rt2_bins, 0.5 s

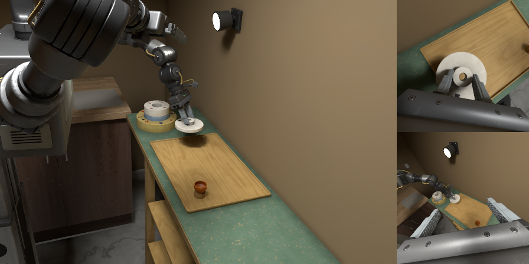R 396 -97 583, 57 66 -50, 78 -62 7, 110. L 579 308 142, 37 -28 -89, -60 -80 0, 43. Base. Camera 254 -1030 797, 24 86 -46, 97 -23 6

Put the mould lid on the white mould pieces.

0 128 128 128 128 128 128 0 102 191 139 128 128 204 178 128 128 128
